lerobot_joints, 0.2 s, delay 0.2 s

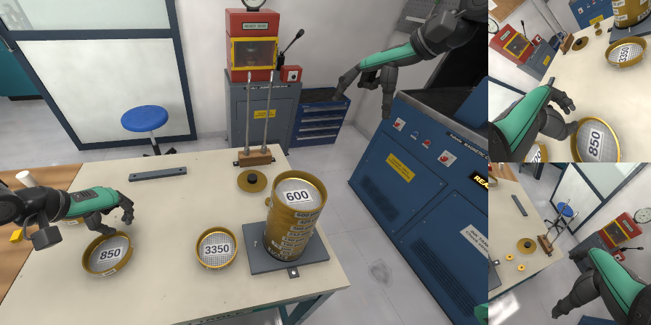R joints 56 62 -16 96 81 -92 -10, 514 -367 1108, -1 -1 -100, 87 48 -1, 96, tips 15 -12 123, 24 105 124, 6 106 125, -10 40 66, -21 39 60. L joints 49 77 -60 119 79 -43 -7, 441 226 873, 1 -2 -100, -71 71 -2, 20, tips 15 -29 124, 24 -64 125, 6 -64 125, -10 -40 66, -22 -39 59. Torso joints 261. Base. Camera 132 -16 1321, 72 -15 -68, -18 -98 2
{"right_j1.pos": 56.5, "right_j2.pos": 62.5, "right_j3.pos": -16.3, "right_j4.pos": 95.9, "right_j5.pos": 80.5, "right_j6.pos": -91.7, "right_j7.pos": -10.2, "right_grip.pos": 100, "right_thumb_x.pos": 15.0, "right_thumb_y.pos": -12.3, "right_thumb_z.pos": 123.0, "right_index_x.pos": 23.8, "right_index_y.pos": 105.4, "right_index_z.pos": 124.3, "right_middle_x.pos": 6.1, "right_middle_y.pos": 106.3, "right_middle_z.pos": 125.3, "right_ring_x.pos": -9.7, "right_ring_y.pos": 40.5, "right_ring_z.pos": 66.2, "right_little_x.pos": -21.2, "right_little_y.pos": 39.2, "right_little_z.pos": 60.0, "left_j1.pos": 49.4, "left_j2.pos": 77.4, "left_j3.pos": -59.7, "left_j4.pos": 118.9, "left_j5.pos": 79.2, "left_j6.pos": -43.3, "left_j7.pos": -7.3, "left_grip.pos": 21, "left_thumb_x.pos": 14.5, "left_thumb_y.pos": -29.1, "left_thumb_z.pos": 124.3, "left_index_x.pos": 23.5, "left_index_y.pos": -64.2, "left_index_z.pos": 125.1, "left_middle_x.pos": 6.3, "left_middle_y.pos": -64.3, "left_middle_z.pos": 125.2, "left_ring_x.pos": -9.7, "left_ring_y.pos": -40.3, "left_ring_z.pos": 65.8, "left_little_x.pos": -21.5, "left_little_y.pos": -39.2, "left_little_z.pos": 59.3, "t1.pos": 261.3, "forward.pos": 0.0, "left.pos": 0.0, "turn_left.pos": 0.0}

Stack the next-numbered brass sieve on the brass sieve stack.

{"right_j1.pos": 56.5, "right_j2.pos": 62.4, "right_j3.pos": -16.4, "right_j4.pos": 95.9, "right_j5.pos": 80.5, "right_j6.pos": -91.7, "right_j7.pos": -10.2, "right_grip.pos": 100, "right_thumb_x.pos": 14.9, "right_thumb_y.pos": -12.0, "right_thumb_z.pos": 123.1, "right_index_x.pos": 23.8, "right_index_y.pos": 105.4, "right_index_z.pos": 124.3, "right_middle_x.pos": 5.4, "right_middle_y.pos": 106.3, "right_middle_z.pos": 125.3, "right_ring_x.pos": -9.7, "right_ring_y.pos": 40.6, "right_ring_z.pos": 66.1, "right_little_x.pos": -20.9, "right_little_y.pos": 38.3, "right_little_z.pos": 60.6, "left_j1.pos": 48.4, "left_j2.pos": 76.9, "left_j3.pos": -60.3, "left_j4.pos": 118.4, "left_j5.pos": 78.1, "left_j6.pos": -42.2, "left_j7.pos": -7.3, "left_grip.pos": 21, "left_thumb_x.pos": 14.5, "left_thumb_y.pos": -29.9, "left_thumb_z.pos": 124.3, "left_index_x.pos": 23.5, "left_index_y.pos": -64.2, "left_index_z.pos": 125.1, "left_middle_x.pos": 6.2, "left_middle_y.pos": -64.3, "left_middle_z.pos": 125.2, "left_ring_x.pos": -9.8, "left_ring_y.pos": -40.4, "left_ring_z.pos": 65.9, "left_little_x.pos": -21.4, "left_little_y.pos": -39.2, "left_little_z.pos": 59.3, "t1.pos": 261.3, "forward.pos": 0.0, "left.pos": 0.1, "turn_left.pos": 0.0}
